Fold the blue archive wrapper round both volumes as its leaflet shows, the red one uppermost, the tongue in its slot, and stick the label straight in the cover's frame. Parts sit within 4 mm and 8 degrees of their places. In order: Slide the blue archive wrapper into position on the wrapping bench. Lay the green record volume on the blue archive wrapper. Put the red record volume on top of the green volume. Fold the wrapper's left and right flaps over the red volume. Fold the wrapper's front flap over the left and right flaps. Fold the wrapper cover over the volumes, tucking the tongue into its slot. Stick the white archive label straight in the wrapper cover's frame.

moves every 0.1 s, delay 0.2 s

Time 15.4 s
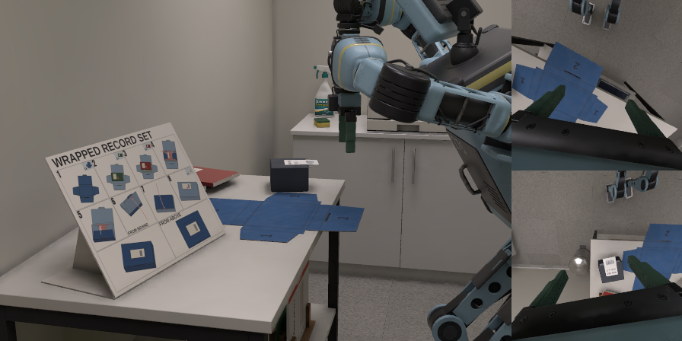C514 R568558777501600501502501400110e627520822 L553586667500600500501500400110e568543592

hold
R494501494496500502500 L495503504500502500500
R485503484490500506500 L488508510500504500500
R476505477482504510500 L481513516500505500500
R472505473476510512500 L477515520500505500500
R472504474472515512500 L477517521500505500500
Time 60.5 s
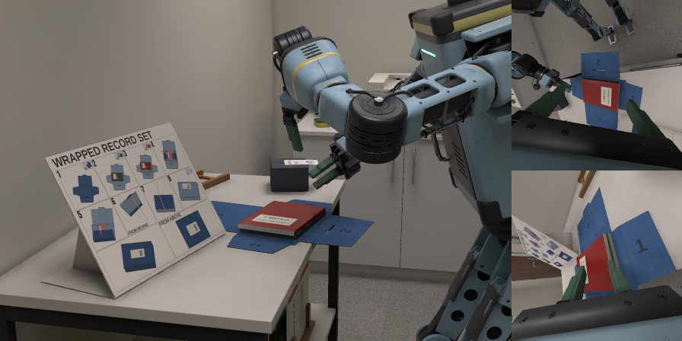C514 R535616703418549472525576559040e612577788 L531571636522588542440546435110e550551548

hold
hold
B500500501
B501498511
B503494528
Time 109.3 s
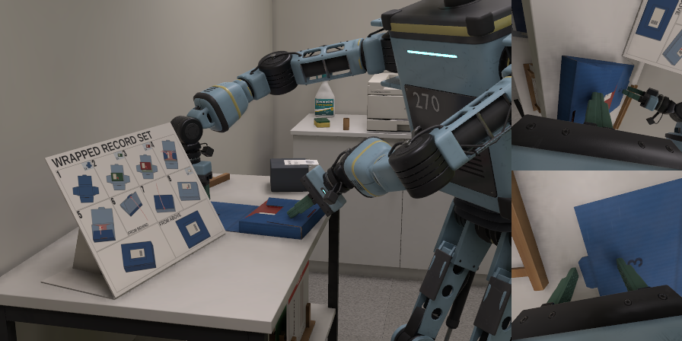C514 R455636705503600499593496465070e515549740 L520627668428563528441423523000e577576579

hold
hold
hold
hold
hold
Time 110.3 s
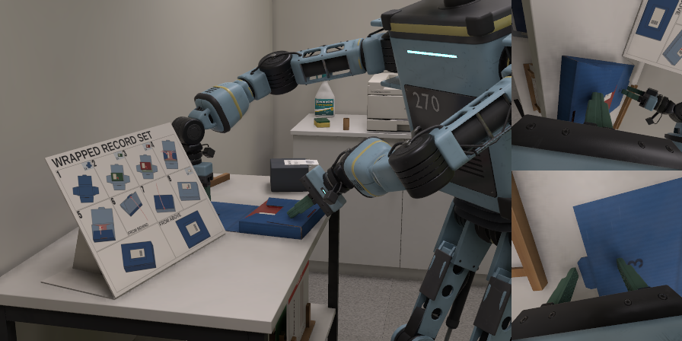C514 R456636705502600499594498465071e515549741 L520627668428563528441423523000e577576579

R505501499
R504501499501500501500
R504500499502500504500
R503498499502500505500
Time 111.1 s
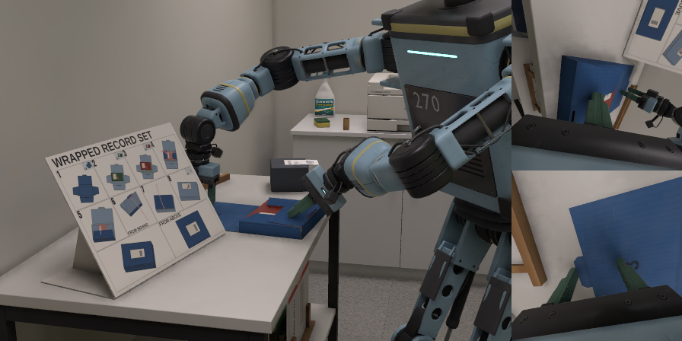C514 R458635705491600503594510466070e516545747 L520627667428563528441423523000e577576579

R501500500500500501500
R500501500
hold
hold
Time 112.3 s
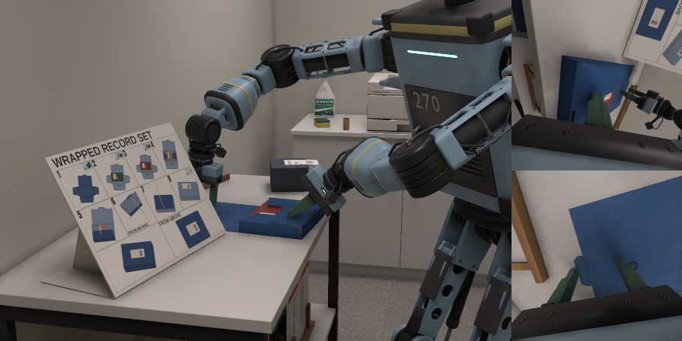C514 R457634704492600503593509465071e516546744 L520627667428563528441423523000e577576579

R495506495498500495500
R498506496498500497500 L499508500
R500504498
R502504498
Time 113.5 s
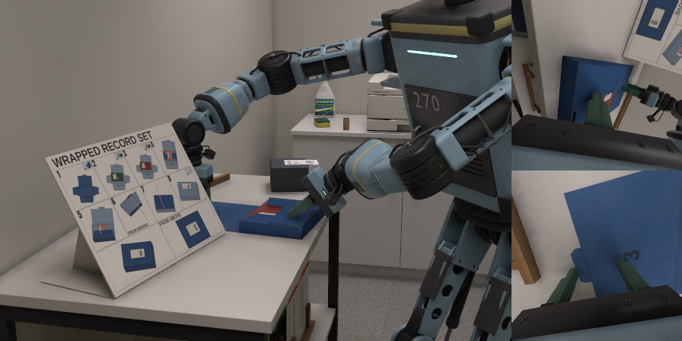C514 R455636701501600499593499464072e514548739 L520628667427563528442422523000e577576579

R505501497501500501500
R505501497501500501500
hold
hold
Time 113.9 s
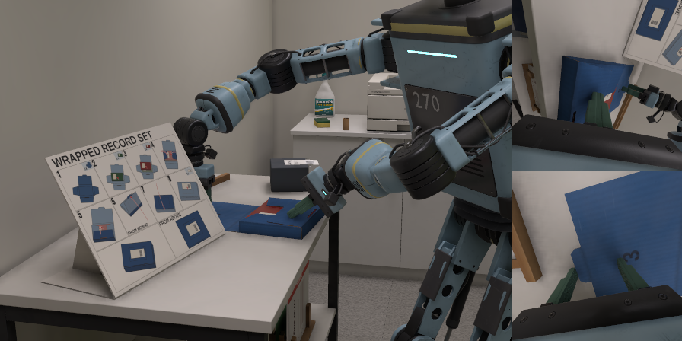C514 R455635701497600501593503464072e514547740 L520628667427563528442422523000e577576579

hold
R505502497500499499500
R505501497500499501500
R505501497500499502500
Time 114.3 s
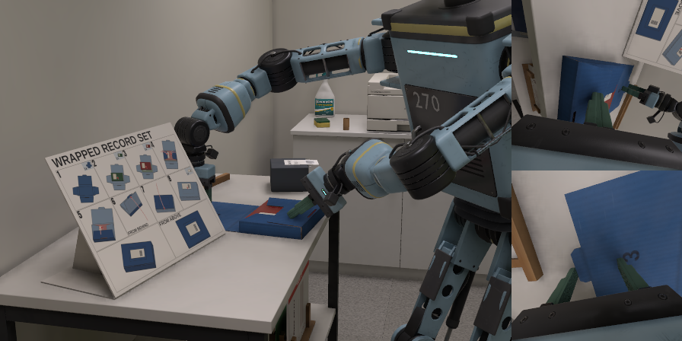C514 R456635701496600502593504464072e514547740 L520628667427563528442422523000e577576579

R505501497501499502500
R505501497501499501500
R505501497501500501500
R505502497501500502500
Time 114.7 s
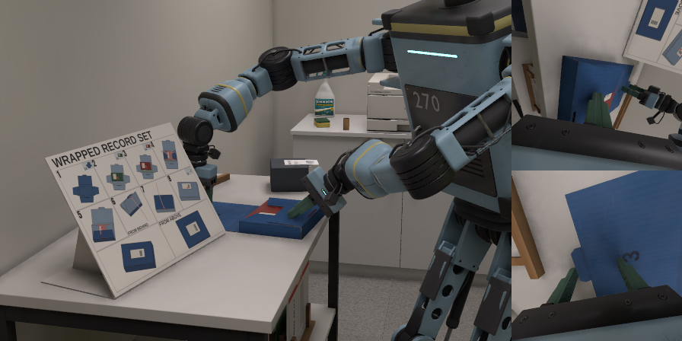C514 R456635701491600503593510465072e515546742 L520628668427563528442422523000e577576579

R505502498501499502500
R505502498500499501500
R504502498500499501500
R504502498501500501500
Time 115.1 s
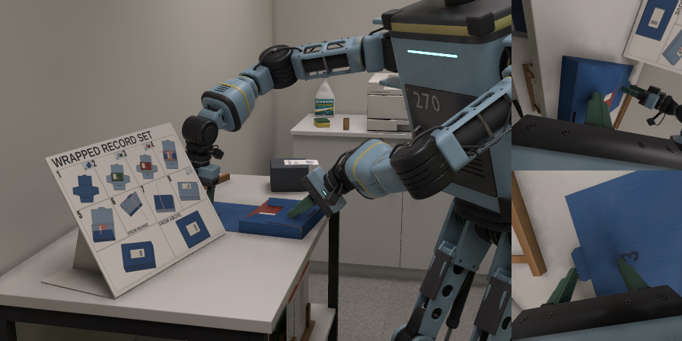C514 R457634701486599505593514465070e515545744 L520628668427562528442422523000e577576579

R503502499501500502500
R502502499
R502502499501500501500
hold
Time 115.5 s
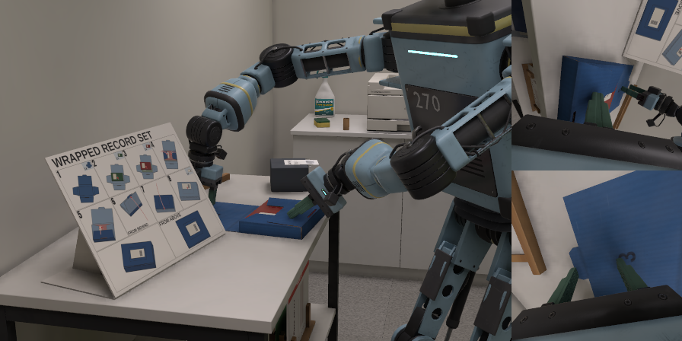C514 R458634700484599506592517465070e515544745 L520628668427562528442422523000e577576579

hold
hold
R497502501499500497500
R494502503497500494500
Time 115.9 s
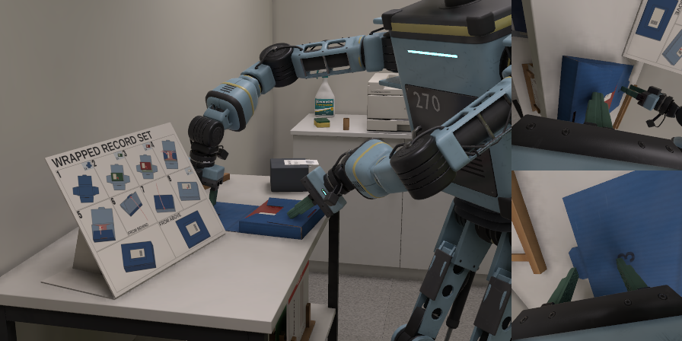C514 R458634700483598507592518465070e515544745 L520628668427562528442422523000e577576579

R492502504497500492500
R493504503497500491500
R495505501496500491500
R498505500496500492500
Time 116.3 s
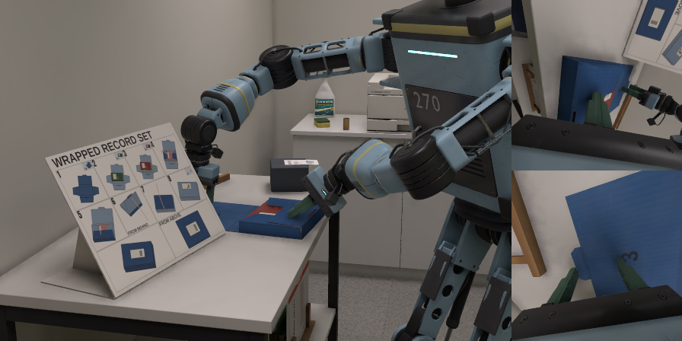C514 R456634701493600503593508465071e514547741 L520628668427562528442422523000e577576579

R501505500498500495500
R503503499499500498500
R504502499
R505502499500500500500
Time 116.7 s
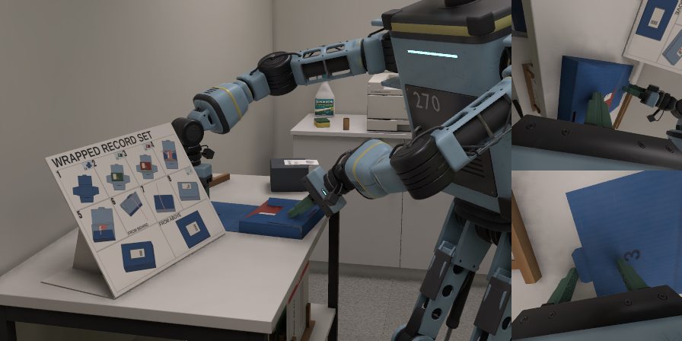C514 R455636701502600499593498465071e514549738 L520628668427562528442422523000e577576579

R505502498501500501500
R506502498501500502500
R506501498501500502500
R506501498502500502500
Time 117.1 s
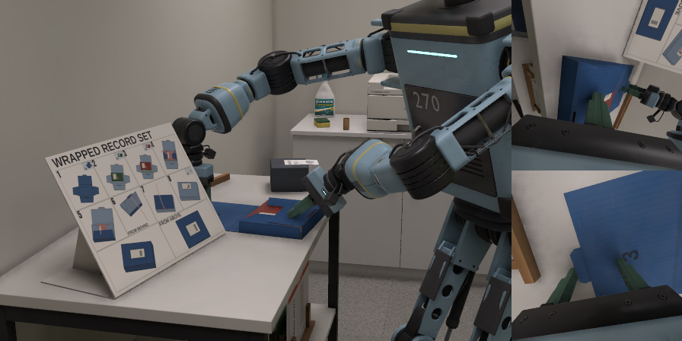C514 R456635701499600500593501464072e514548740 L520628668427563528442422523000e577576579

R506502498502500503500e500494504
R506502498501500502500
R507501498501500501500
R508502497
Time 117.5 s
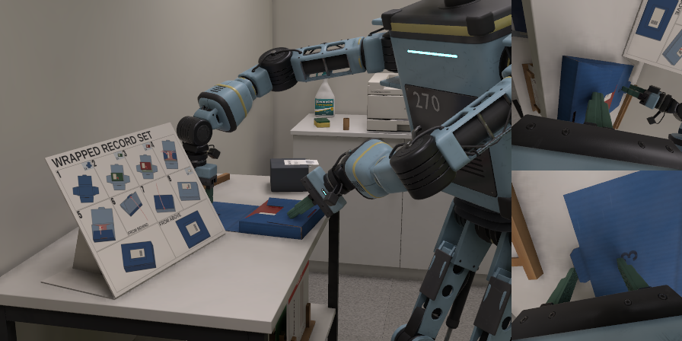C514 R456635701492600502593508465072e515545742 L520628668427563528442422523000e577576579

R508502497
R507502498499500497500
R504501499
hold
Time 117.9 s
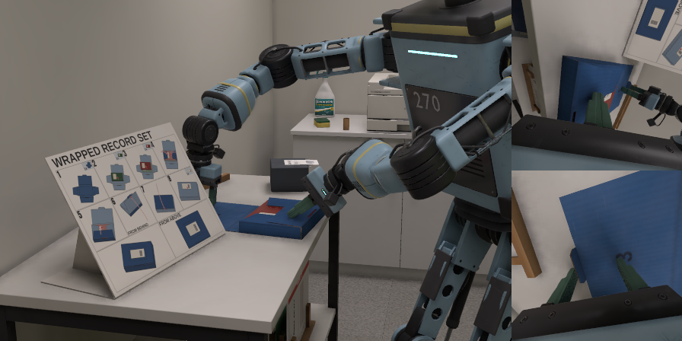C514 R459634700491600503593509465071e515544744 L520628668427562528442422523000e577576579

hold
hold
hold
R504501499499500498500
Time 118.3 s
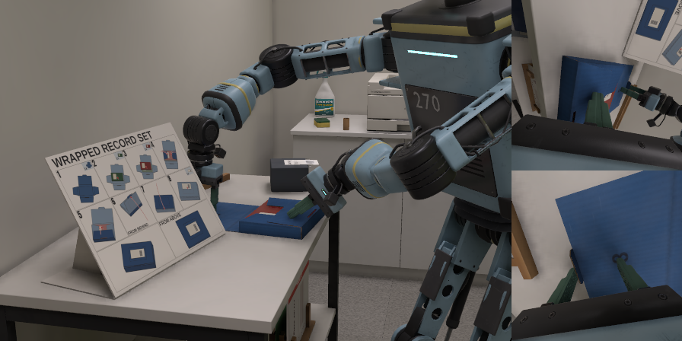C514 R460634699493600503593508465071e515544744 L520628668427562528442422523000e577576579

R508500498498500496500
R509501498498500495500
R509502499498500495500
R506503500499500495500
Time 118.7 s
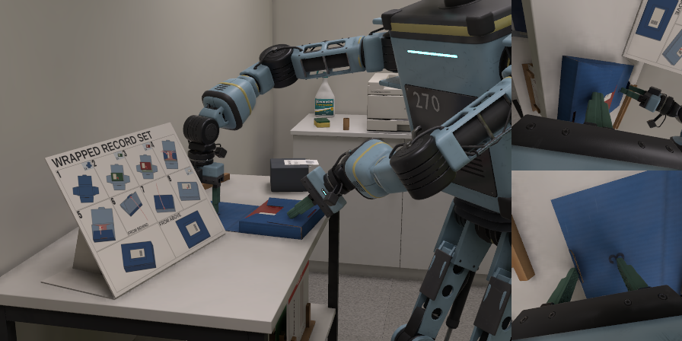C514 R462634699497600501594503465071e515545744 L520628668427562528442422523000e577576579

R503504501499500495500
R499499504
R495494507
R491495510
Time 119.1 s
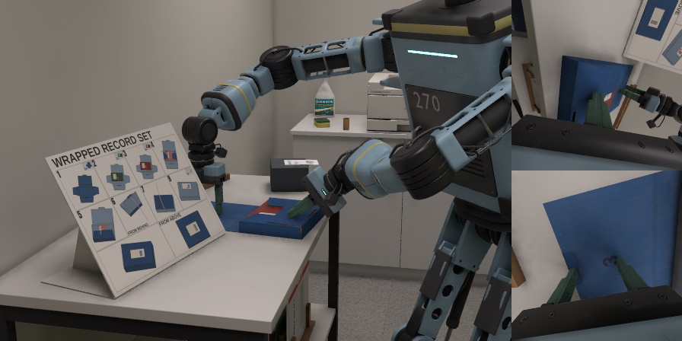C514 R464634699503600499594497465071e515545744 L520628668427562528442422523000e577576579

R489501511
R492506509
R495507506
R498506503
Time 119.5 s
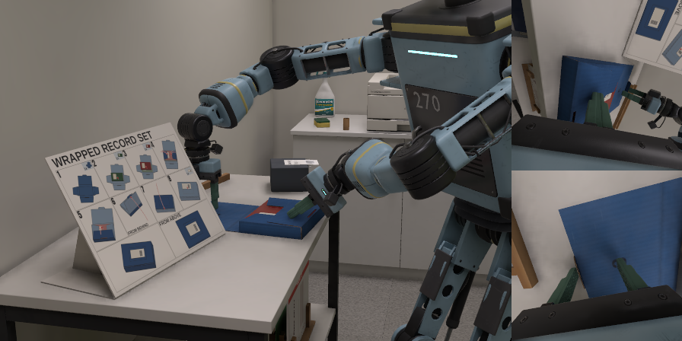C514 R460634703503600499594497465071e516546744 L520628668427562528442422523000e577576579

R499503501
hold
hold
hold
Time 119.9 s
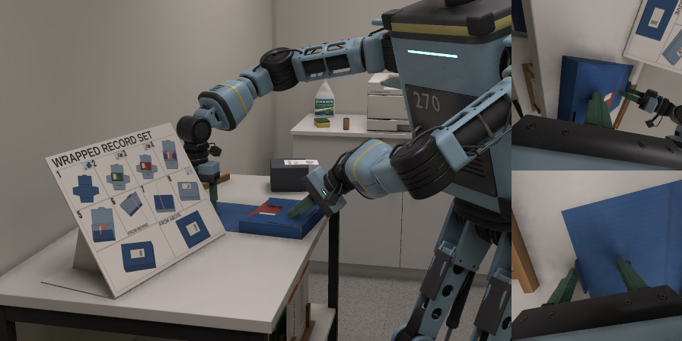C514 R460635704503600499594497465071e516547744 L520628668427562528442422523000e577576579

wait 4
R498501501
hold
hold
hold
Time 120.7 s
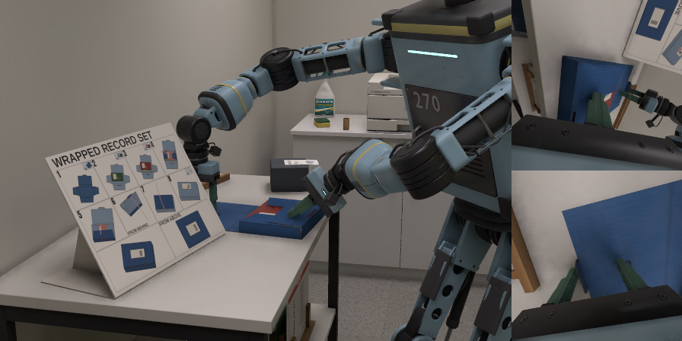C514 R460635704503600499594497465071e516547744 L520628668427562528442422523000e577576579

R501504499
R502507499499500499500
R503505498
R504504498
R505503498
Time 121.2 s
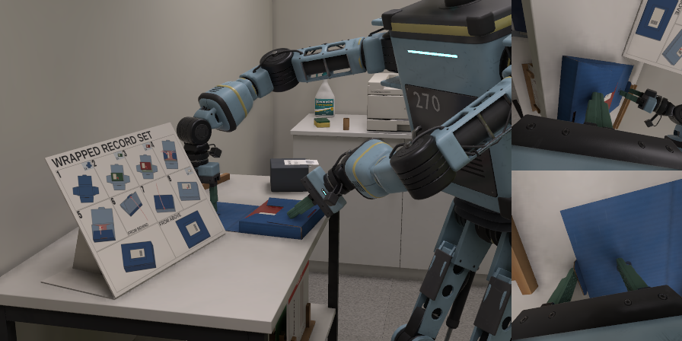C514 R460636704503600498593497465071e516547744 L520628668427562528442422523000e577576579

R505502498
R503500499
R502497500500500498500
R502494499499500497500
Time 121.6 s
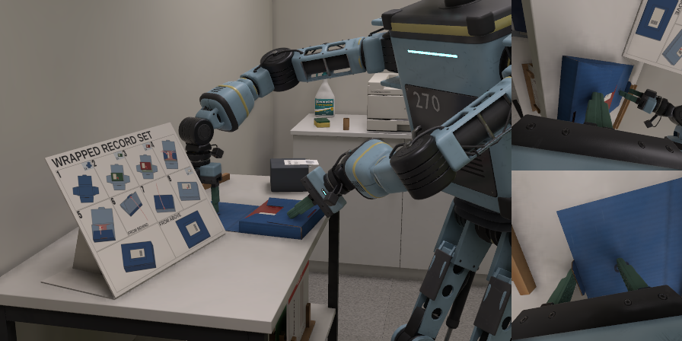C514 R461636704502600499593497465071e516547745 L519628668427562528442422523000e577576579

R502492499499500497500e499494499
R502490499499500496500e498493499
R502488499498500495500
R502487499497500493500
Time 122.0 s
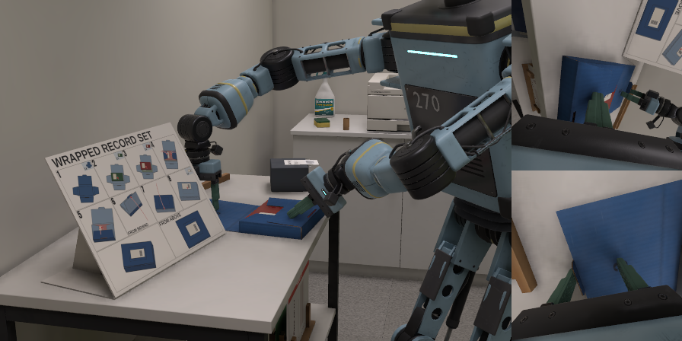C514 R461633704505600498593495465071e516545745 L519628668427562528442422523000e577576579

R503485499497500492500
R503484499496500491500
R503484498496500490500
R503485498496500489500
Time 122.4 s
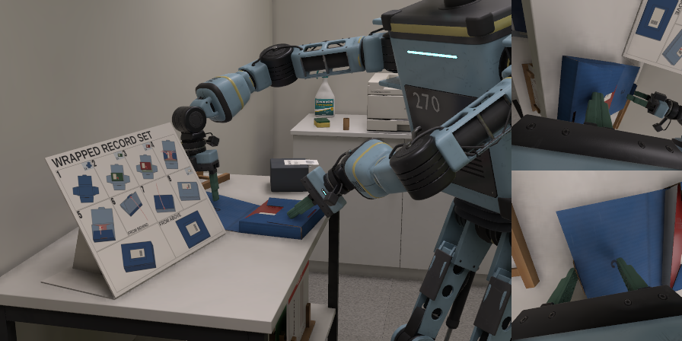C514 R462626703514599494592485465071e515544744 L519628668427562528442422523000e577577579

R504485498496500488500
R504485498496500489500
R505486498496500490500
R506488497496500490500
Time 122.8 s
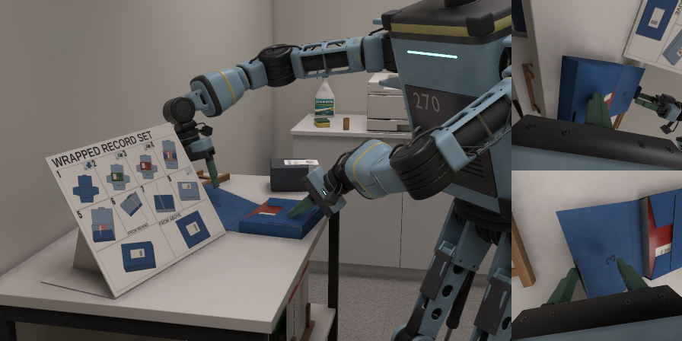C514 R463619703529595489589469466071e514544740 L519628668427562528442422523000e577577579

R506490497496500491500
R505495497
hold
R503501498499499498500
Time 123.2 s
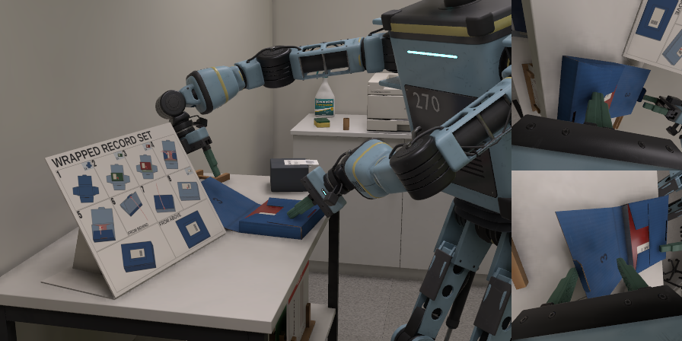C514 R464614703540590484584457468071e513544737 L519628668427562528442422523000e577577579

hold
hold
R504498498500500499500
R505495497501500500500
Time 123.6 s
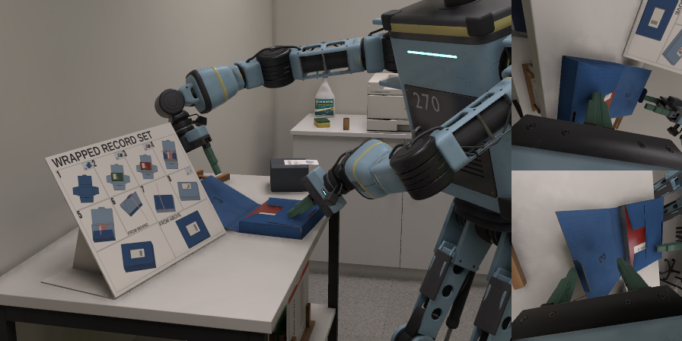C514 R465613703540590484584457468071e513544736 L519628668427562528442422523000e577577579

R506493497501500501500
R506495497501500503500
R502502499501500504500e503493510
R499509500501499505500
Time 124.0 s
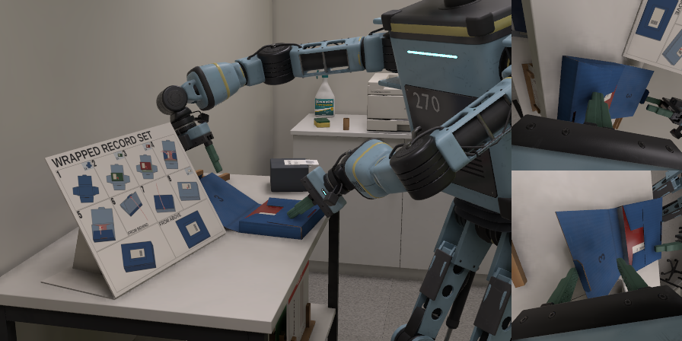C514 R466611702537592486586460467071e514541742 L519628668427562528442422523000e577577579

R496517501502499507500
R494524502504500508500
R494527502504500509500
R495527502504500509500
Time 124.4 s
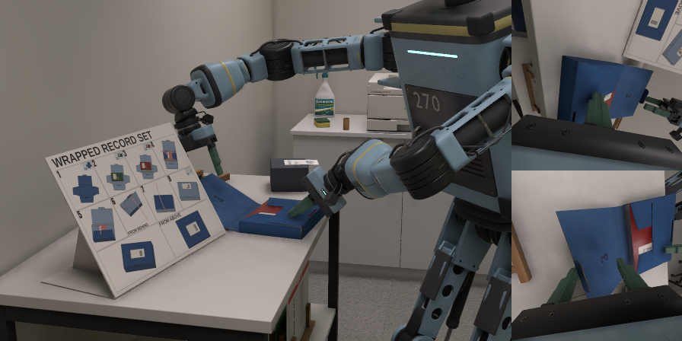C514 R465615702527596489590471466071e515541744 L519628668427562528442422523000e577576579

R496525502503500509500
R496522502503500508500
R496516502502500505500
R496512502501500502500
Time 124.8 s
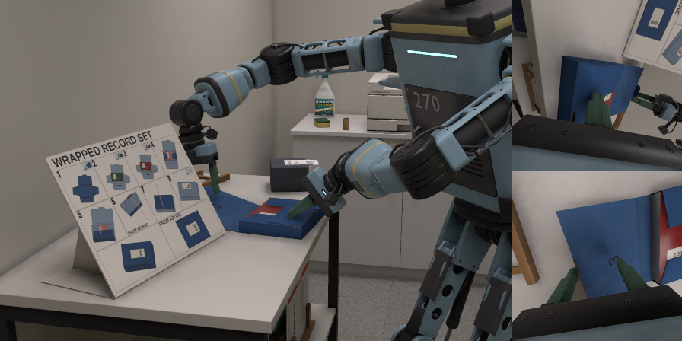C514 R462626703512599495593487465071e516544745 L519628668427562528442422523000e577576579

R495509502501500501500
R495507502
hold
hold
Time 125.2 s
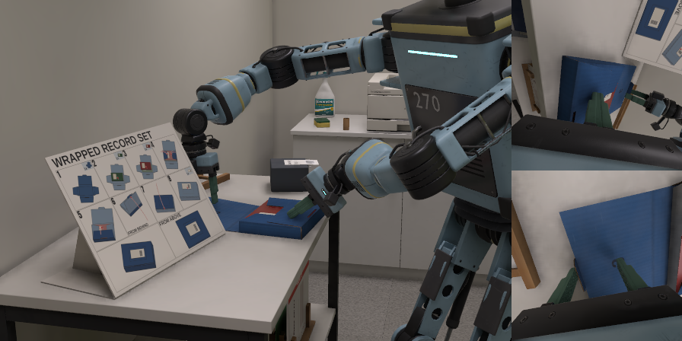C514 R460630704509600497593491465071e515546744 L519628668427562528442422523000e577576579

R499501500
hold
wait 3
R499507501e499500497
R499512501500500501500
